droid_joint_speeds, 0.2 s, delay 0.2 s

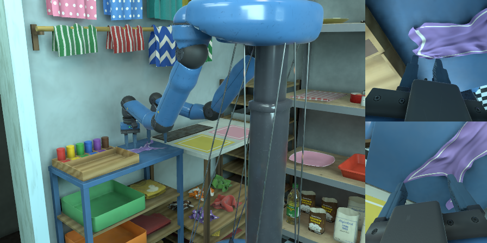R joints -17 29 74 2 -104 -112, 577 -60 772, -2 3 -100, 77 63 0, 78. L joints -12 30 73 1 -101 -21, 605 99 776, 3 -2 -100, -56 -83 0, 30. Torso joints 598. Base. Camera -748 1151 1323, 66 -71 -24, -73 -68 -1

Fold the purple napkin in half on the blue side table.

[0.00, 0.00, 0.00, 0.00, 0.00, 0.00, 0.17, 0.00, 0.00, 0.01, 0.00, 0.00, 0.00, 0.68, 0.000, 0.000, 0.000, 0.00]
